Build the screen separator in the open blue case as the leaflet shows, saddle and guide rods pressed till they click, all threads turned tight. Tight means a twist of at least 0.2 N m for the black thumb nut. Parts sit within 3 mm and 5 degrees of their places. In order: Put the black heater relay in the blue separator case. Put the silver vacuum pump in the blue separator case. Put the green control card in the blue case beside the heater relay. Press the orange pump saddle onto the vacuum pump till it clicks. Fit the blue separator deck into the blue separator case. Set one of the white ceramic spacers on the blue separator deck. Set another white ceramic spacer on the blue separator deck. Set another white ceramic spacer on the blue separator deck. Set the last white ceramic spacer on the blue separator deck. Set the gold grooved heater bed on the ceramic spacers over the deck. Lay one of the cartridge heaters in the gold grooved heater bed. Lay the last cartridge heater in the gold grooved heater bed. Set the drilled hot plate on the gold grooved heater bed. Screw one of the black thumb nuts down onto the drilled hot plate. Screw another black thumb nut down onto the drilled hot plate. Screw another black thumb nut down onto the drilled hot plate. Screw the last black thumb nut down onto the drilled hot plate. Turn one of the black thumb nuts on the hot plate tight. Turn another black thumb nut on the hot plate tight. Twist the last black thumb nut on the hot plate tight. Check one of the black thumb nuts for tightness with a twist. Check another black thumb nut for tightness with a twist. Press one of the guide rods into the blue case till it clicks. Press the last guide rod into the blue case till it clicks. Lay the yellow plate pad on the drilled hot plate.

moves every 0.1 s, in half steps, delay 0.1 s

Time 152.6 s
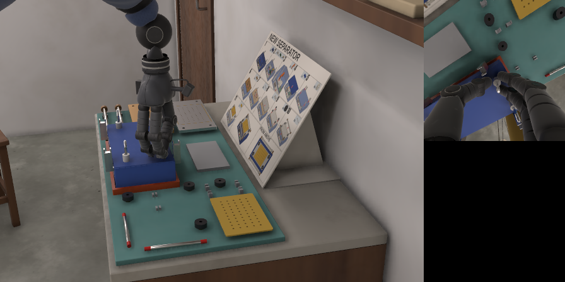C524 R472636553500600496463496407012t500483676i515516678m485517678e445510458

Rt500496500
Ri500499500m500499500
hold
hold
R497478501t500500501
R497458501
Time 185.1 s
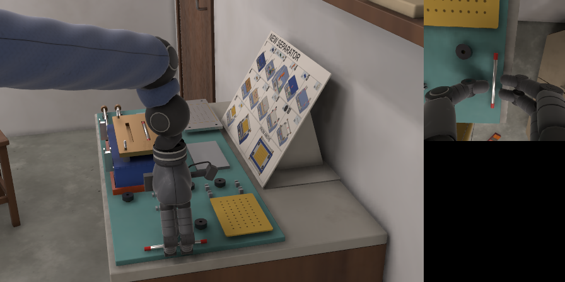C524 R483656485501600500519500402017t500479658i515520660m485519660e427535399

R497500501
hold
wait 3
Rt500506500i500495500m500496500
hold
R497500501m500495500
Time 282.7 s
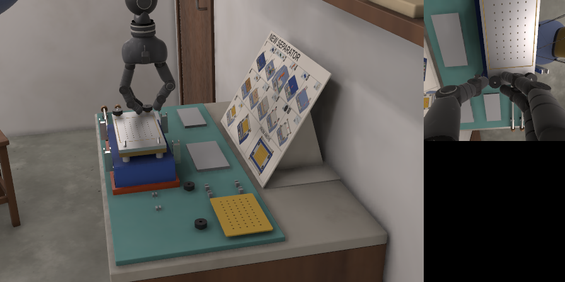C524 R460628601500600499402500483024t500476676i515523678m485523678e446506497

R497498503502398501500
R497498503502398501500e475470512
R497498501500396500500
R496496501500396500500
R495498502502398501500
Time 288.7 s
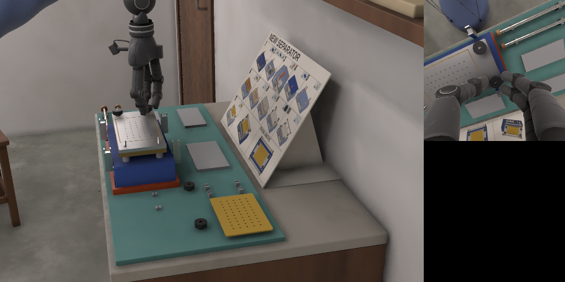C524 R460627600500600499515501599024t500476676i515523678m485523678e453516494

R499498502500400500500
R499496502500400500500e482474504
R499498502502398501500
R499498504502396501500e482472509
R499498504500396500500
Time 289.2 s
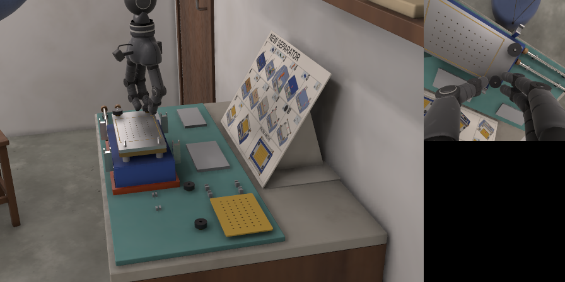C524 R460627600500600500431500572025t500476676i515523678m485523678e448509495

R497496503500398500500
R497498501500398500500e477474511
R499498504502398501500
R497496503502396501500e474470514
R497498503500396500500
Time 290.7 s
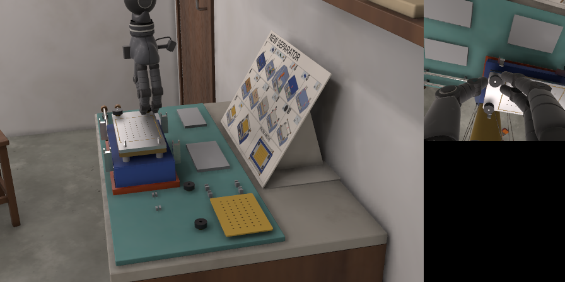C524 R460628601500600498545499411025t500476676i515523678m485523678e424485509

R496498499500392500500i500499500m500499500e461476527
R496498499500392500500t500504500i500495500m500495500
R494498498500392500500e460478531
R496498501502412501500t500504500i500495500m500495500
R496498501502454501500t500504500i500499500m500495500
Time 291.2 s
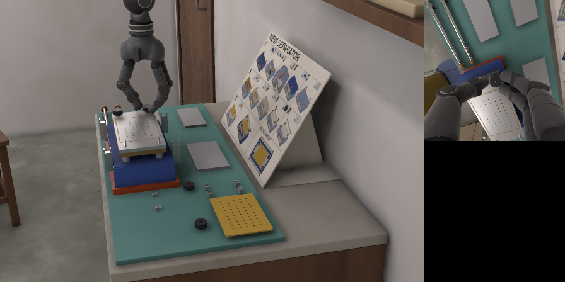C524 R459628600500600499599500488019t500478676i515520678m485520678e414478516

R497498501t500504501m500499500
Rt500504501
Rt500501499i500497499m500498499
Rt500504497i500495498m500494498
R497500501498504499500t500507496i500492497m500492497
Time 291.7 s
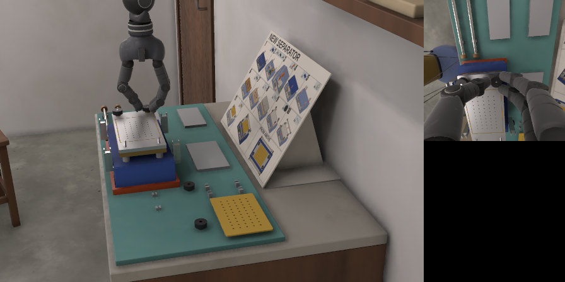C524 R459627600500600499600500508015t500482677i515519678m485519679e412477517

R497498503498538499500m500491497
R498498506500580500500t500506498i500495499m500494498e531518483
R499498504501602498500t500505498
R499498504499608497500t500506498i500495499m500493498
R499498504498608499500t500508497i500494498m500493498
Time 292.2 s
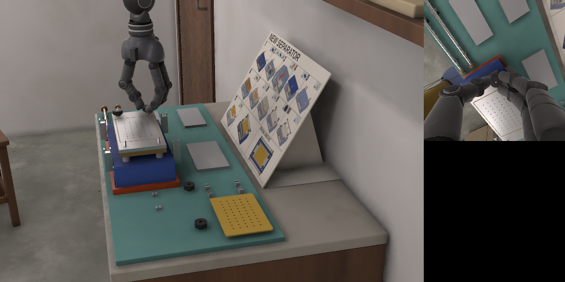C524 R459627601500600499589499454013t500482676i515518678m485517678e416479514

R499498504500606500500
R499498504500606500500e544532477
R499498502500608500500
R499498502498608499500
R499498502498606499500e537534483
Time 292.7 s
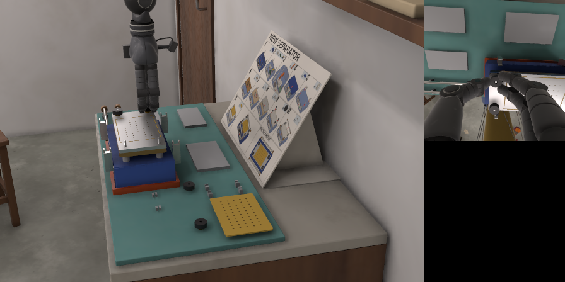C524 R460627601500600499511500401013t500482676i515517678m485517678e427487507

R500498500498606499500
R500498500498606499500e536534483
R500500500498606499500
R498498499500606500500e533534484
R498498499500604500500
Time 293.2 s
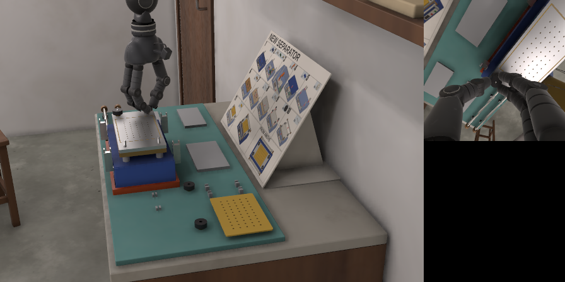C524 R461627601500600499425499434013t500482676i515517678m485517678e437496501

R499498497498604499500
R497500497498602499500e529534489
R496498499498602499500
R496498499498602499500e525532490
R496500499500602500500
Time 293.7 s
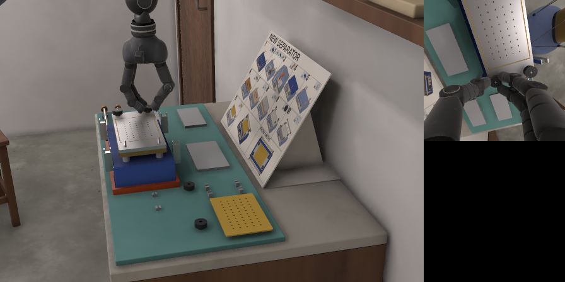C524 R461627600500600500402500522013t500482676i515517678m485517678e444504497

R496500499500602500500e522532491
R494500498498602499500
R494500500498602499500
R494500500500602500500e523534495
R494500500500602500500
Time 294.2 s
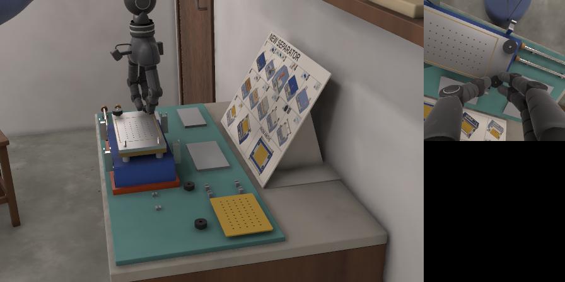C524 R460627600501600500459500591013t500482676i515517678m485517678e450512494

R494498500500602500500e518530498
R493500502499602502500t500506498i500496499m500494498
R495500502498602499500t500502499i500498499m500498499e516528501
R495500502498602499500t500499500i500501500m500501500
R495500502498576499500t500498500i500502500m500502500
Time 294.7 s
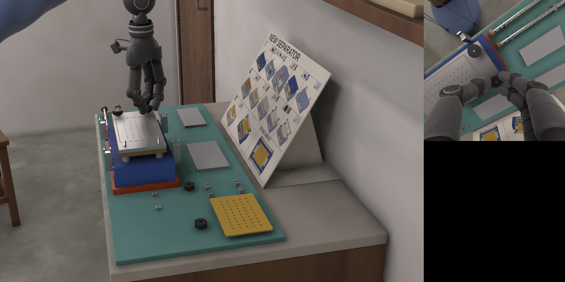C524 R460627600501600499548500587014t500482676i515518678m485518678e454519493

R497500501500536500500t500497500i500503500m500503500
R497498501500510500500t500496500i500504500m500503500
hold
Ri500503500
R499498502500474500500i500501500e495490502
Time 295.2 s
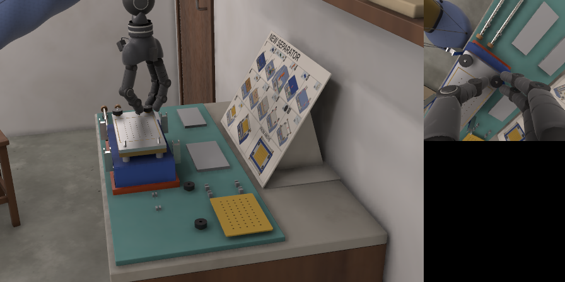C524 R459628600501600499569500572022t500477676i515522678m485522678e456522493

R499498504500436500500m500501500
R499496504500410500500t500499500
R499496502500400500500e486476504
R502496501500398500500
R499496502500398500500e484474505
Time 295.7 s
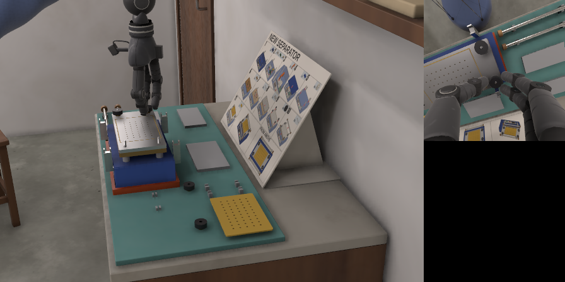C524 R460627600501600499510501599024t500476676i515523678m485523679e453517494

R499498502499398502500
R499498502500398500500e483474507
R501498504502398501500
R499498504502398501500e481472506
R499498504500398500500
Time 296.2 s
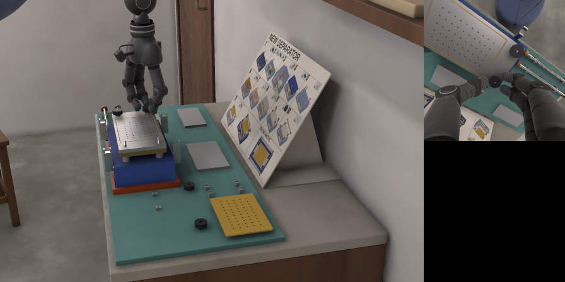C524 R460628600500600500426500568024t500476676i515523678m485523679e449510495

R497498503500398500500
R497496503500398500500e478474509
R499496502502398501500
R497496501500398500500e475470512
R497498503500398500500
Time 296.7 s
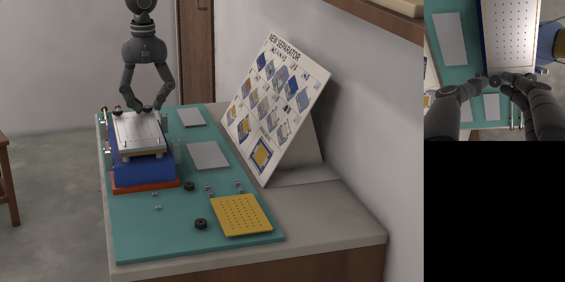C524 R460627601500600500402500481024t500476676i515523678m485523679e442502498

R496498505500398500500e473470516
R497498503502398501500
R497496503502398501500e471470516
R496498501502396501500
R495498502500394500500
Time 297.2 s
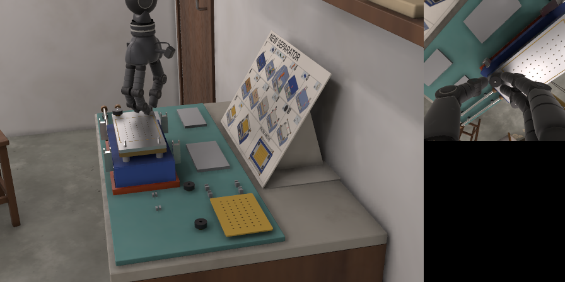C524 R460627601500600499457499410024t500476676i515523678m485523679e435494502

R496498501500392500500e469472521
R497496503502394501500
R496498501502394501500e465472522
R496498499500394500500
R496496501501394498500
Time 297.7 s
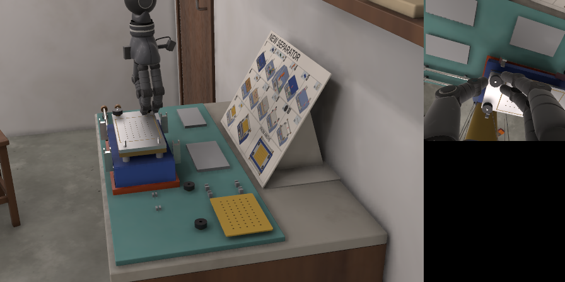C524 R459628601500600499550499413024t500476676i515523678m485523679e426486508

R497496501502394501500
R497498501502392501500t500504501i500495500m500494500e463478527
R496500499500392500500
R494496500500404500500t500504500i500495500m500494499
R496496501500440500500t500501500i500499500
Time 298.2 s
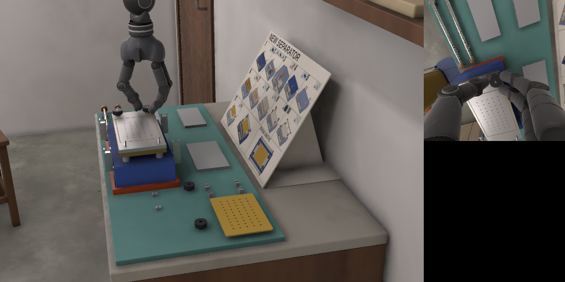C524 R459628600500600499600500492018t500479677i515520678m485519679e414478515

R497498501t500503499i500497499m500496499
Rt500506498i500495498m500494498
Rt500507497i500494498m500494498
R497498503500510500500t500505498i500496498m500495498
R496498505500548500500t500505498i500495498m500494498
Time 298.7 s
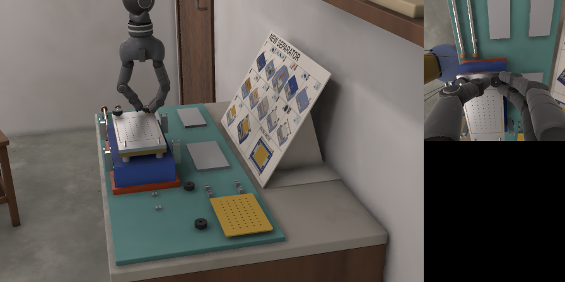C524 R459628600500600499600500509014t500482676i515518678m485518678e412477517

R496498505500586500500t500506498
R498498506500604500500i500494499m500492498e543526475
R498498506500608500500t500507497i500493498m500491497
R498498506500608500500i500494498m500492497
R499498504498608499500
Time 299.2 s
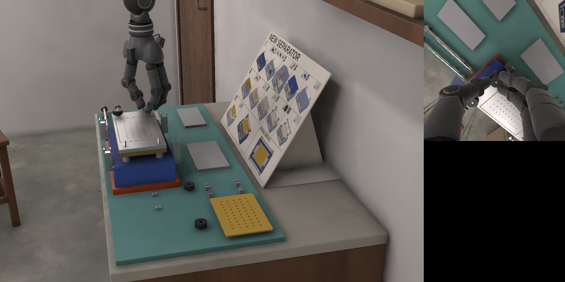C524 R459628601500600500576500435013t500482676i515518678m485517678e420481511

R499498504498608499500t500507498e540530482
R499498504498608499500
R499498502500608500500
R499498502500608500500e539536480
R500498500498608499500
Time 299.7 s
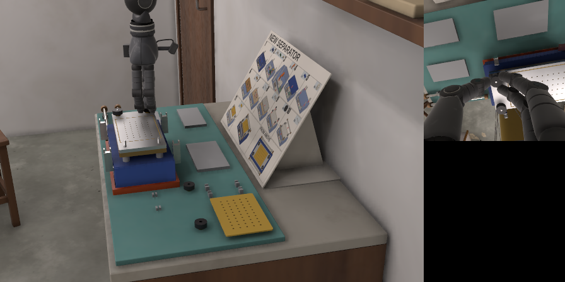C524 R460628601500600500489500401013t500482676i515518678m485517678e431490505

R498498499498608499500
R498498499498608499500e535536485
R498498499498606499500
R498498499498604499500e529534489
R496498499498602499500
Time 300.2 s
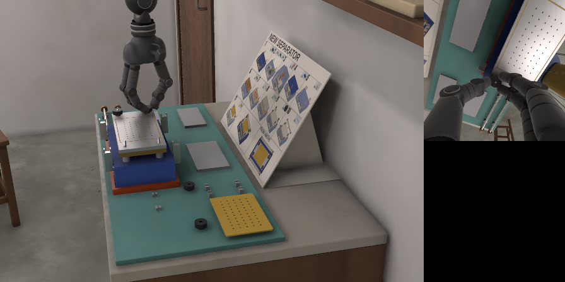C524 R461628601500600499412500453013t500482676i515517678m485517678e439498500

R496500499500602500500e529534489
R496498499500602500500
R496498499498604499500
R496500499497604501500e524534491
R494500498500602500500
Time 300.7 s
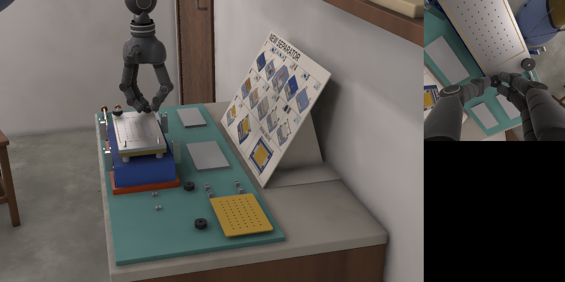C524 R461628600500600499410501543013t500481677i515517677m485516678e446506496

R494498498500602500500
R494500498498602499500e523532495
R494500500497602501500
R494500500498602499500e520530496
R494500500500602500500
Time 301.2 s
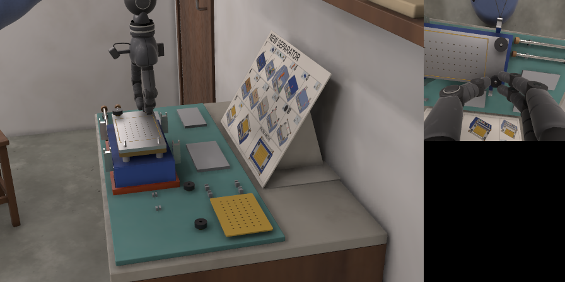C524 R460628600500600499480501598013t500481676i515517677m485517678e451514494

R493500502500600500500t500506497i500497499m500494498e516528495
R493500502500598500500t500502499i500499499m500498499
R493500502498598499500t500499500i500501500m500500499
R495500502498574499500t500498500i500502500m500500499
R499500502500536500500t500496500i500504500m500500499
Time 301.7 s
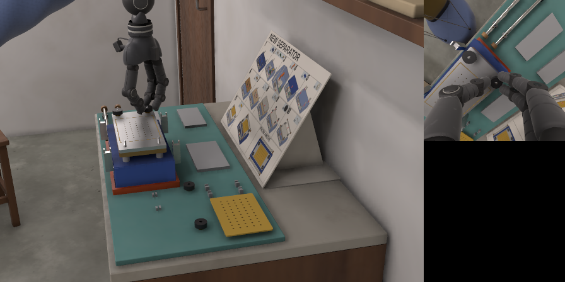C524 R459628600500600499563500577015t500481676i515516677m485522679e455521493

Rt500496500i500505500m500500499e501500498
Rm500501500
hold
Rt500499500i500500501
R497498501
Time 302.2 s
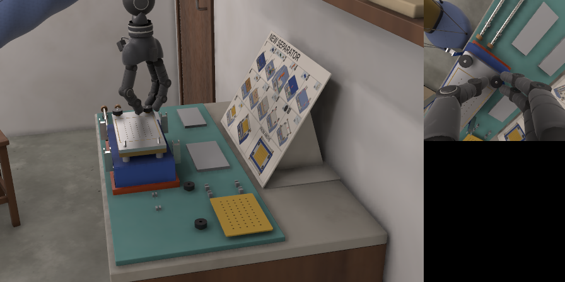C524 R459628600500600499569500572023t500477676i515522677m485522678e456522493

R497494501i500499500
R497478501e485472501
R499464497500494500500t500498500i500502500m500502500e466442501
R505466487500476500500e454426493
R511478474500456500500e460442480
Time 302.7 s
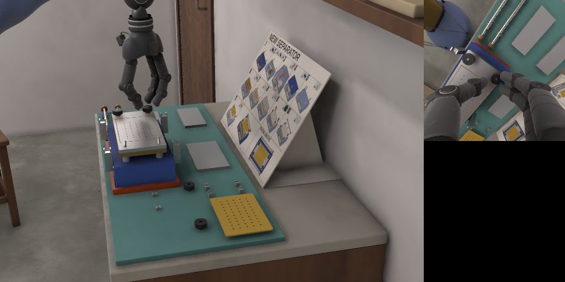C524 R459623599500600499567500574024t500475676i515522677m485523678e452515493

R520488460500436500500e475464468
R523496453500424500500i500501500e486478461
R523498451500420500500e486480461
R523498451500420500500e491490459
R523498451500420500500e495498458
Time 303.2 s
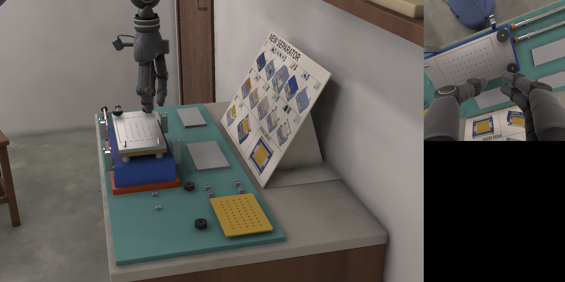C524 R465622588500600499511501599027t500474676i515524678m485524678e445504485

R523498451500420500500e495496460
R523498451500418500500e489488464
R523496453500418500500e484482467
R521498450500420500500e483482471
R521498450498420499500e483484471
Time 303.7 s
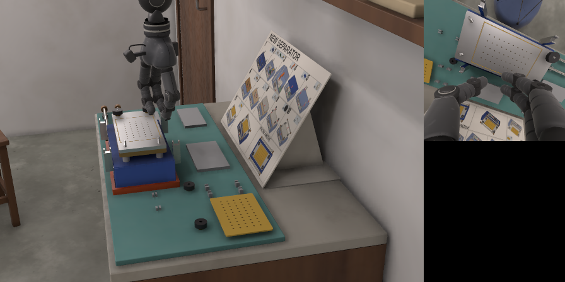C524 R472622575500600500441500581027t500474676i515524678m485524678e441501474

R523498451501418498500e481484470
R523498451500418500500
R523498451500420500500
R523498451500420500500e481484476
R523498451501420498500
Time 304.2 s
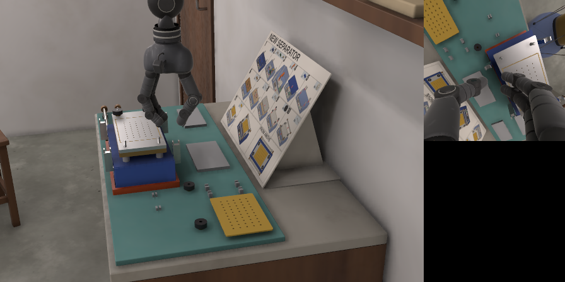C524 R478622561500600500402500520027t500474676i515524678m485524678e436496466

R523498453499418497500
R521504450498418499500e484486484
R523510451500420500500e491496478
R523520451500420500500e520534454
R519536456501426498500e550578435
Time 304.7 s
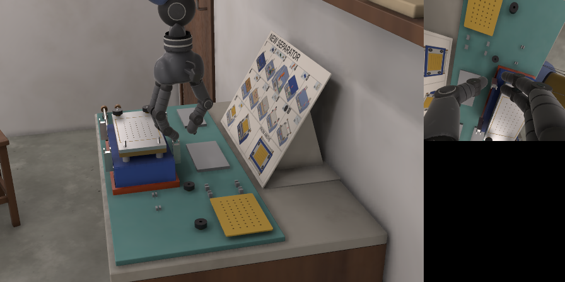C524 R485624548500600500414500449027t500474676i515524678m485524678e431492461

R516562467501446498500e565600440
R507578481498468499500e565602459
R499580496498486499500e557590477
R495572502
R495552502
